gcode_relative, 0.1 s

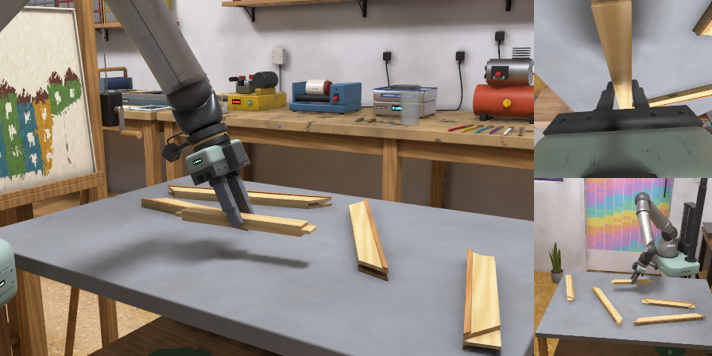R 470 296 68, 39 -14 -91, 33 94 0, 29. Camera 630 -633 340, -12 97 -22, 99 12 -2

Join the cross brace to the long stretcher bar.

G91 G1 X9.6 Y23.2 Z-3.8 A-0.1 B0.1 C5.2 S0.0
